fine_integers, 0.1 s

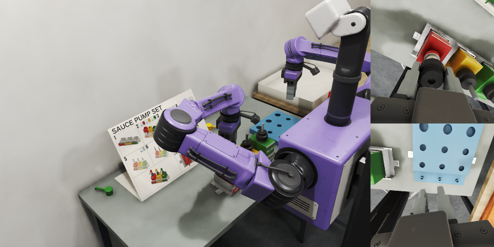R 385 -350 221, 0 0 -100, 26 -97 0, 20. L 386 51 175, 0 0 -100, 32 -95 0, 45. Base. Camera -245 817 925, 63 -56 -54, -69 -72 -7
38503,-35014,22057,-31130,-4084,-15,1988,38631,5104,17459,-30985,-5118,-60,4488,0,0,0

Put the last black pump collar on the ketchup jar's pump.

38495,-35014,22045,-31131,-4085,-12,1988,38541,5097,15749,-31001,-5118,-77,3888,0,1,-4
